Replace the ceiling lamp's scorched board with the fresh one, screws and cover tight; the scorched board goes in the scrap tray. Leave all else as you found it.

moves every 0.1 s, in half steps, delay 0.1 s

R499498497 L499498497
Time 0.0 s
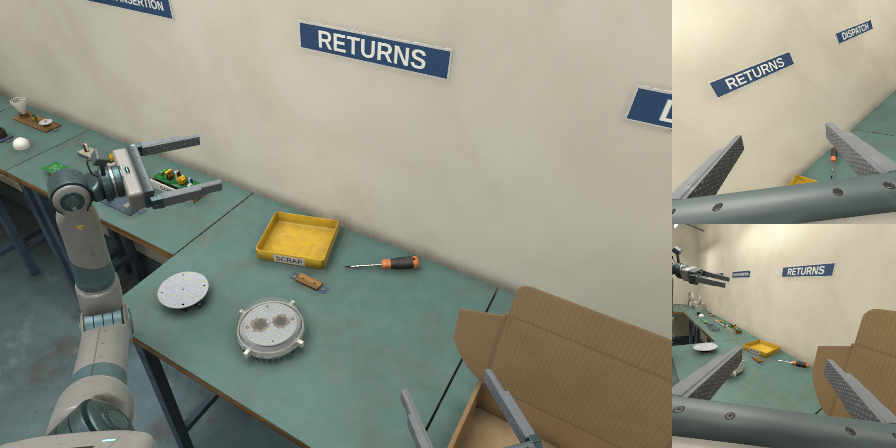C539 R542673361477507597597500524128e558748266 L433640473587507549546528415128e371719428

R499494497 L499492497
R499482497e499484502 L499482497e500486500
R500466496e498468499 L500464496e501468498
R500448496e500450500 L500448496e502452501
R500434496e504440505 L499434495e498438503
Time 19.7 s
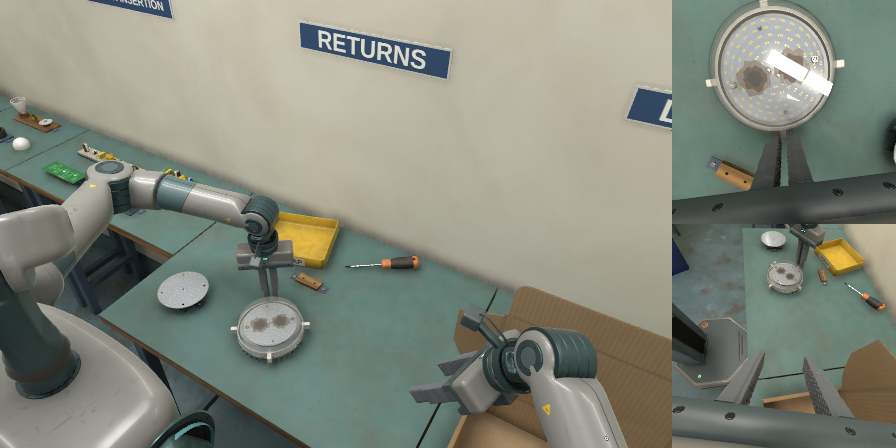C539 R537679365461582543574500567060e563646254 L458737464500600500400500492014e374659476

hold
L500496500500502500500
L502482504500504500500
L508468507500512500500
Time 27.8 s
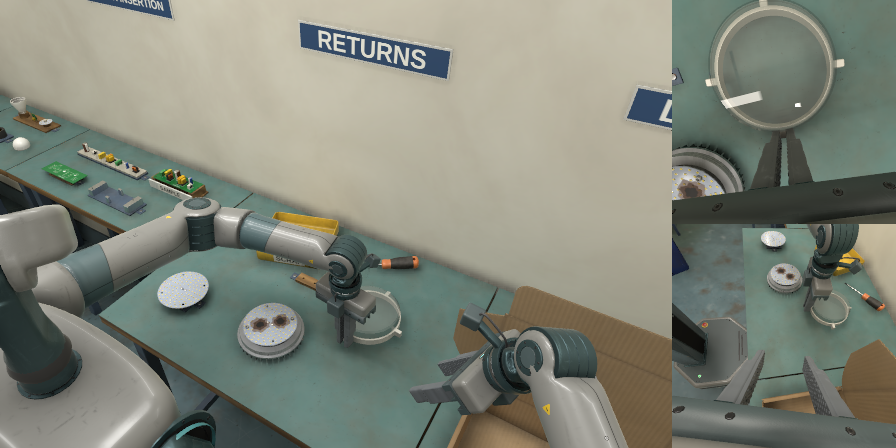C539 R537679365461582543574500567060e563646255 L504739431500600500579500439009e423671459

hold
L498502499
hold
hold
hold
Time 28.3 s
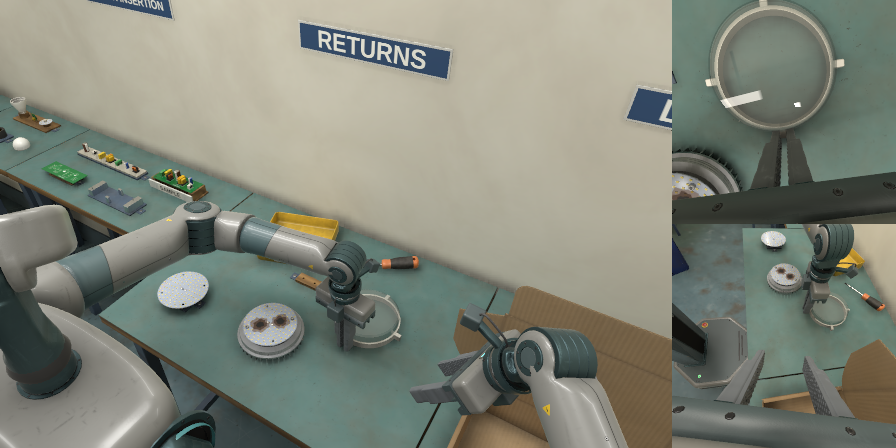C539 R537679365461582543574500567060e563646254 L504742431500600500579500439009e423673458

L497500498500500500527
hold
hold
hold
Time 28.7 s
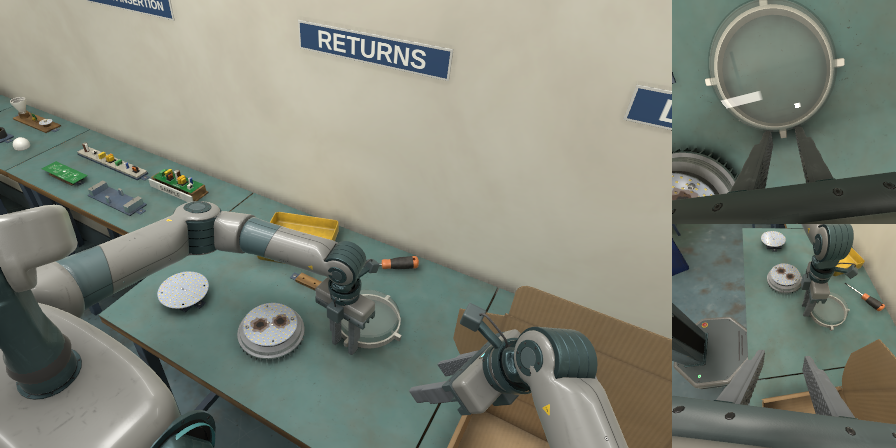C539 R537679365461582543574500567060e563646254 L504742431500600500579500439036e423674458

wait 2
L498472499
L499446502
L502410513500504496500
L502396529500512491500
L507406564501524482500
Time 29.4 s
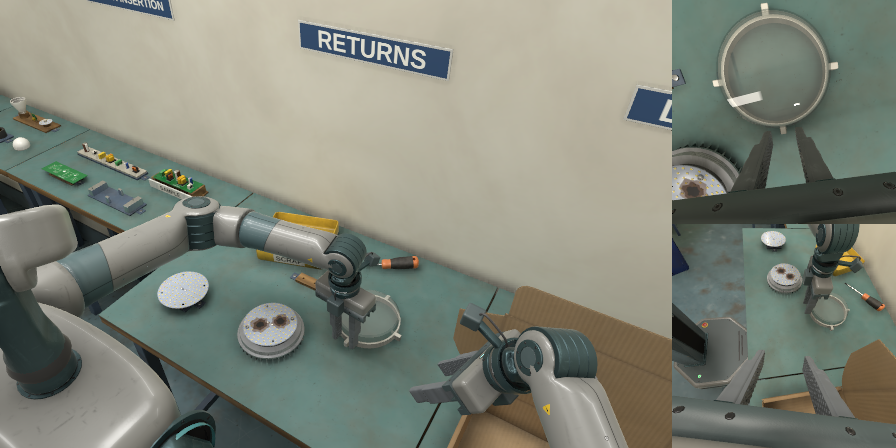C539 R537679365461582543574500567060e563646255 L504735431500600500579500439036e423670459

L514430597504536472512
L517458625505546466500
L520474635510550462500
L519480640513552461500
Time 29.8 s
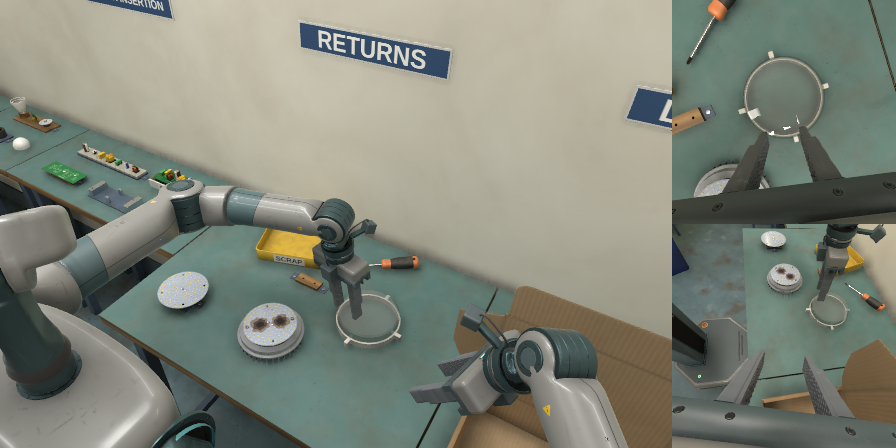C539 R537679365461582543574500567060e563646255 L506723445514599500566491426048e415663465

L520482638518552460500
L521482641521550459500
L521482641524550458500
L521484641525548459500
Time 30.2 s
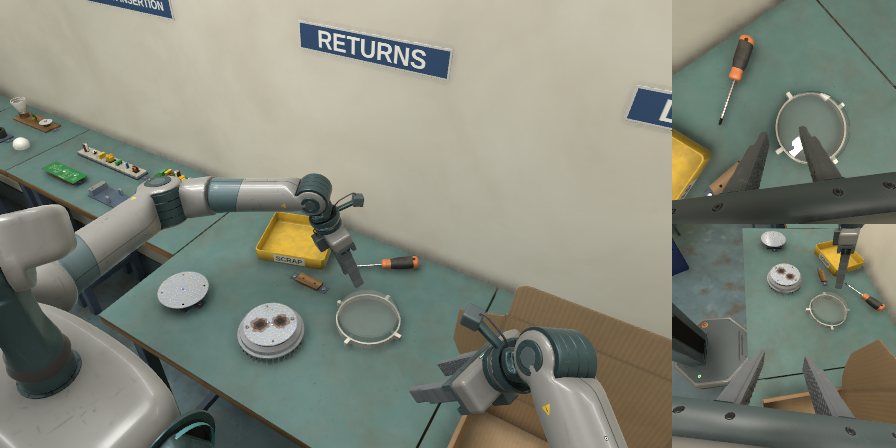C539 R537679365461582543574500567060e563646254 L510720468535594501539486409048e401665470

L524490636529544461500
L533508616526536466500
L544528589521528475500
L547542555514518483500
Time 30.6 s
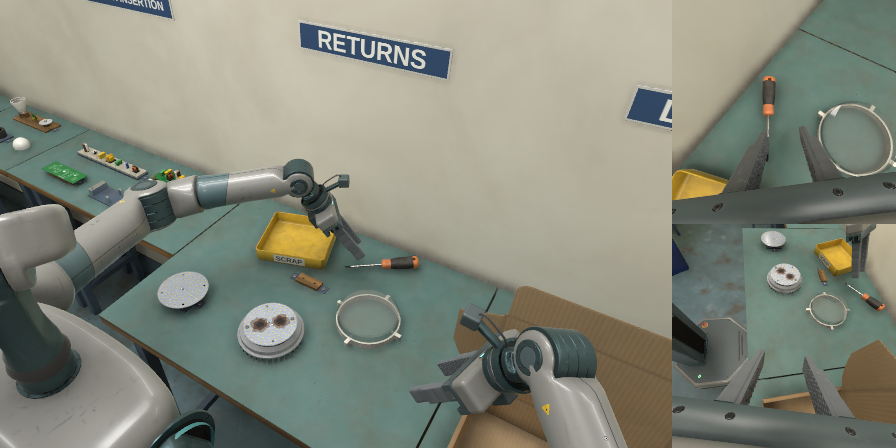C539 R537679365461582543574500567060e563646254 L515718490555584502511494401048e394669472

L541542528
L525530509
L512514500
L501504498
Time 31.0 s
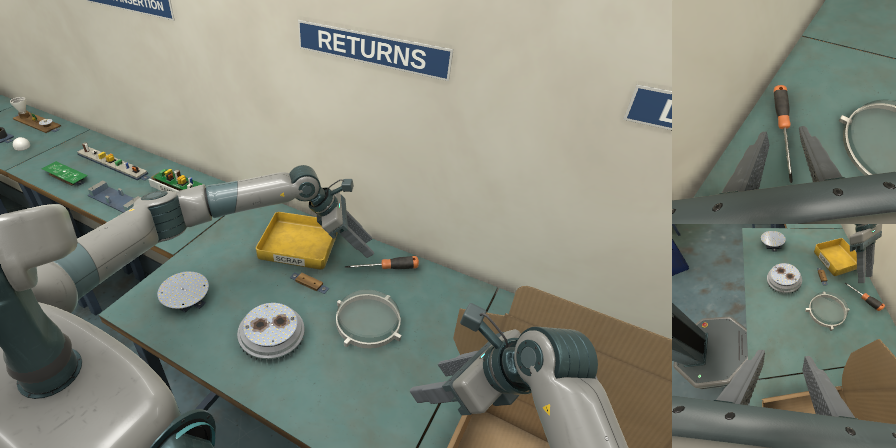C539 R537679365461582543574500567060e563646254 L522725498561579501503500400048e400674469

hold
hold
hold
hold
L510512499
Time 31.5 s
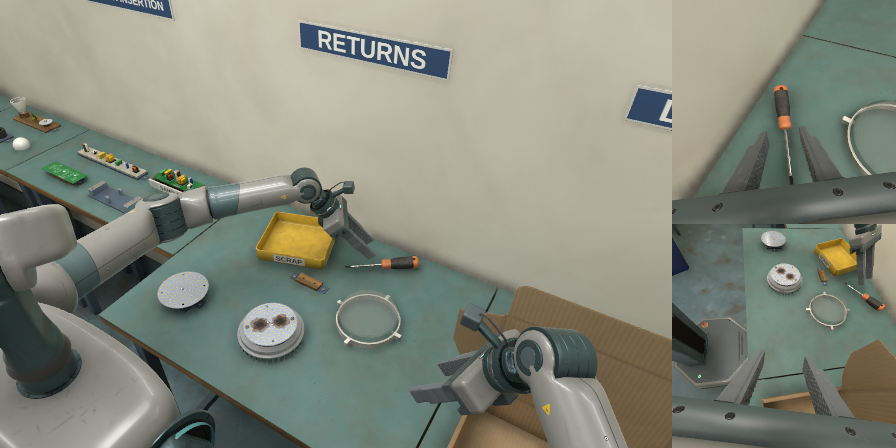C539 R537679365461582543574500567060e563646254 L522726498561579502503500400048e400675469

L523526499
L538542498500502500500
L542548499
L540548498
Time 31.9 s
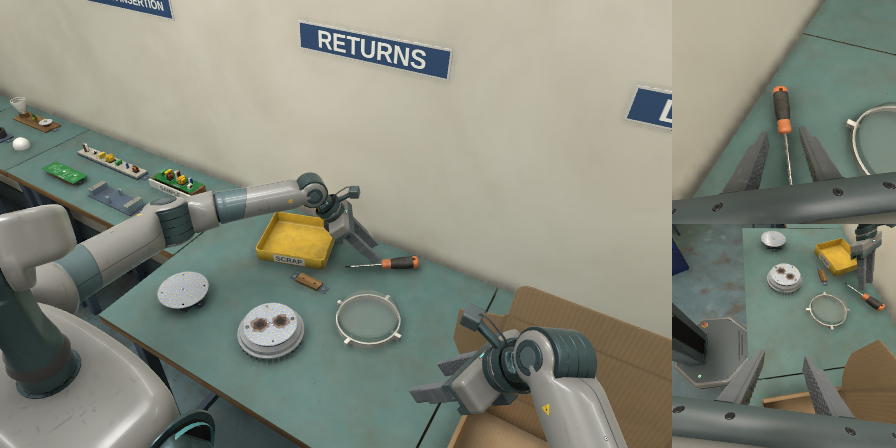C539 R537679365461582543574500567060e563646254 L527731497561579501503500400048e404676467

L537544500
L530540501
L525534500
L516522500
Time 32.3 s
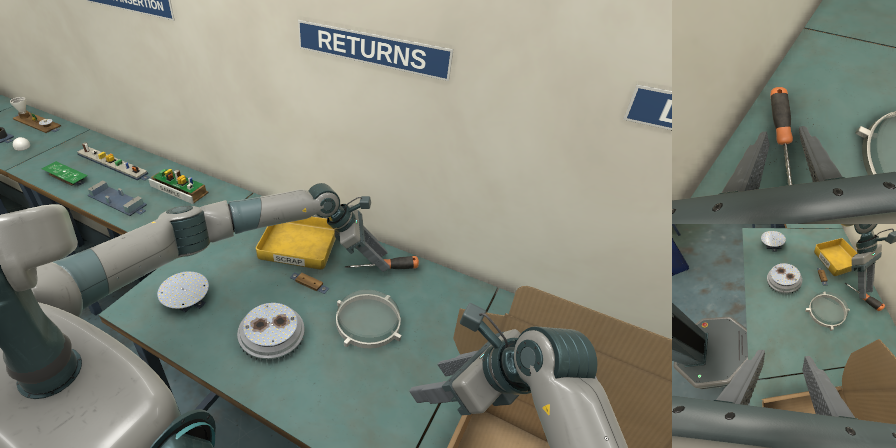C539 R537679365461582543574500567060e563646254 L533739498561579501502500400048e413679462

hold
hold
hold
hold
L497498498500500500460
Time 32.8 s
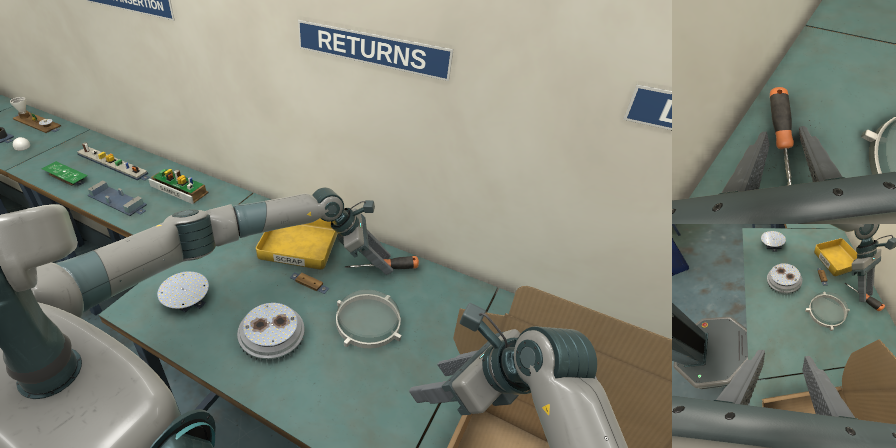C539 R537679365461582543574500567060e563646254 L535741498561579501502500400048e417680460

L497498498500500500460
L497498498500500500470
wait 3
L497472498
L497442498
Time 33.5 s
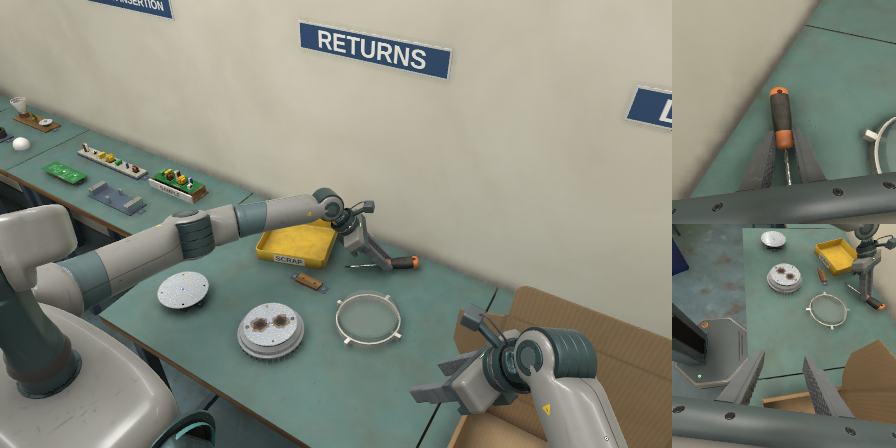C539 R537679365461582543574500567060e563646254 L535741498561579501502500400026e417680460

L492404493501502498500
L484382484499504497500
L464374466499508495500
L444380449496512491500
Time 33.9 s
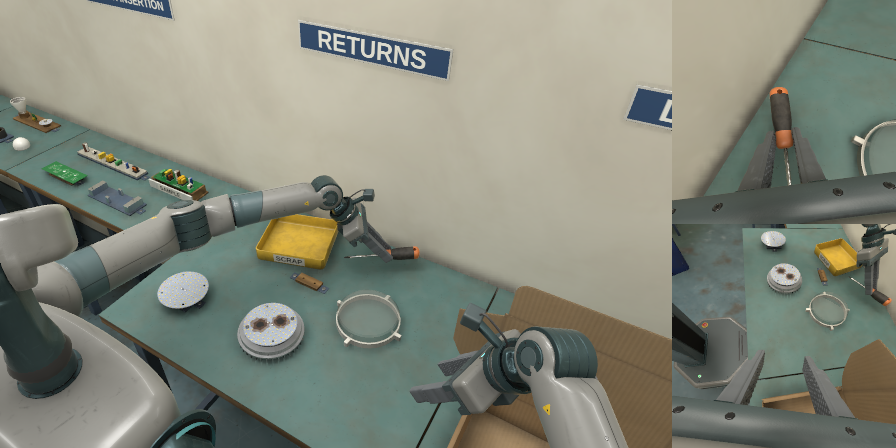C539 R537679365461582543574500567060e563646254 L534729497561579501502500400026e413674464

L424398431494518490500
L411416417494520487500
L405428409492522486500
R495496501 L402434405493524484500
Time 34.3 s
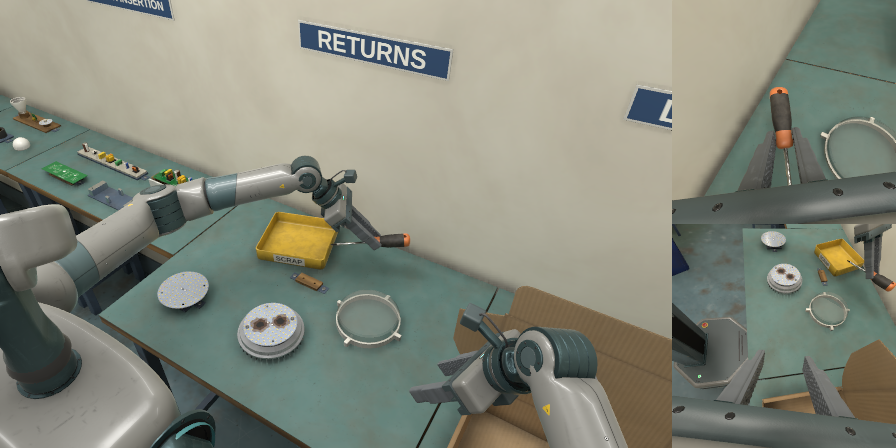C539 R537679365461582543574500567060e563646254 L524711487565576495494499400026e397670471

R476490518502496504500 L400434404493524484500
R452480540505492507500 L399436406493524484500
R422468564509488512500 L399434406493524484500
R401460584512486516500 L399436406493522484500
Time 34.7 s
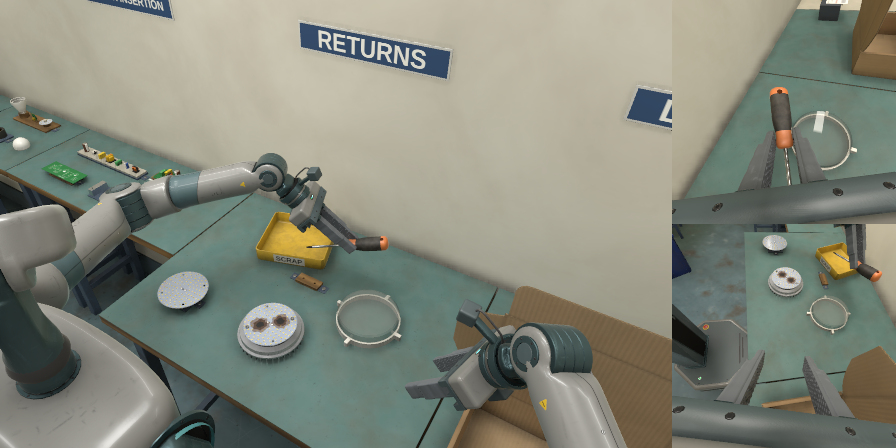C539 R534678368459580543573501569060e564645257 L508700472570569485482497402026e377672474

R387454594514484520500 L399434406494522483500
R382452598516482521500e535460605 L399434406494522483500
R380450597518482522500e530462614 L399434406494522483500
R381448600518484522500e525460618 L398434405495522481500
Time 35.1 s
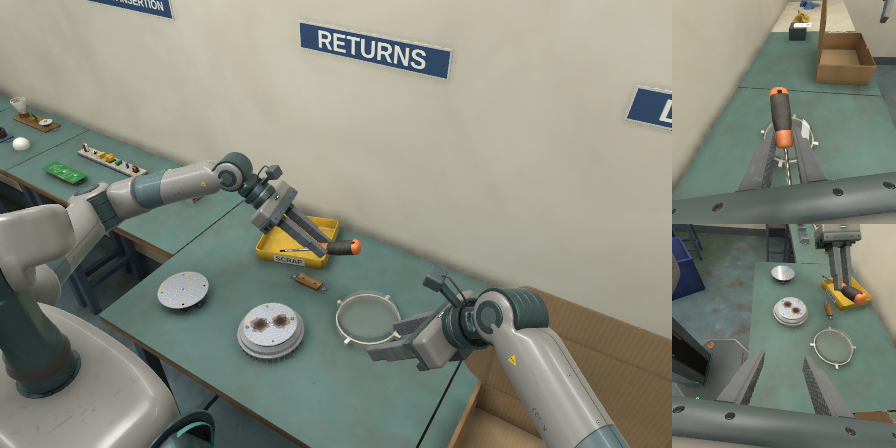C539 R517672383447573544566502575060e570639272 L492690457574562474470496405026e360672474

R381448600518484522500 L399432406495522481500
R381448600518484522500 L399434406493522480500e405500481
R385448598519484520500 L403434408495520481500
R389452593519486520500 L407438413495518481500
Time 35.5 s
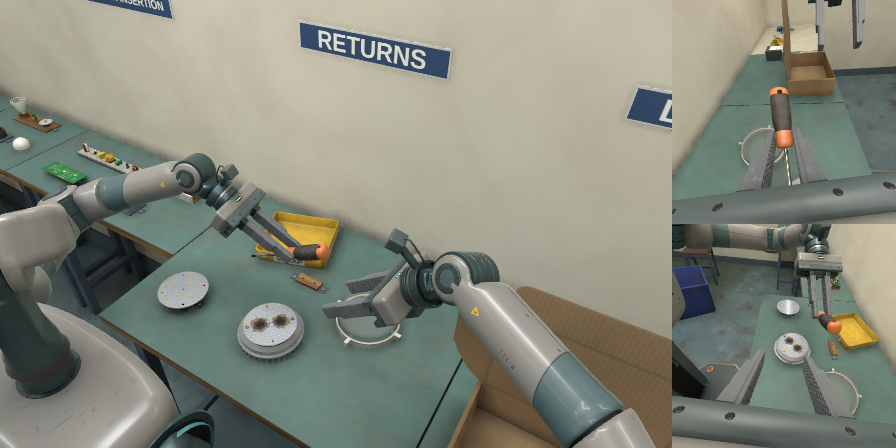C539 R501665397437563544559503581060e574633292 L477681443576555465460497408026e344672472

R407458578516490516500 L423448426496516484500
R427468560513492514500 L440458443495512488500
R457480535 L465474464497508494500
R479490516 L483486481
